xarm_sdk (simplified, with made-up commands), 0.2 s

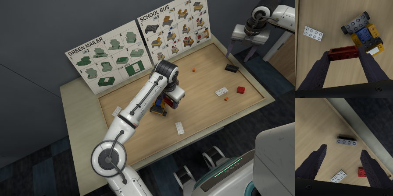R 492 -429 133, 0 0 -100, -84 -54 0, 78. L 474 -5 147, -1 0 -100, 97 23 -1, 63. Base. Camera 240 125 811, 42 -7 -90, -50 -85 -17
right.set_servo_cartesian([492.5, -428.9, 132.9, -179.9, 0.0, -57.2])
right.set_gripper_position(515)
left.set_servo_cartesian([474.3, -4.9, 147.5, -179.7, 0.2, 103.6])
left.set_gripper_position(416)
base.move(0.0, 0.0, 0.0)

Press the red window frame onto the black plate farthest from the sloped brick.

right.set_servo_cartesian([492.4, -428.8, 133.2, -179.9, -0.1, -57.2])
left.set_servo_cartesian([484.8, 18.9, 147.4, -179.8, -0.1, 112.5])
left.set_gripper_position(351)
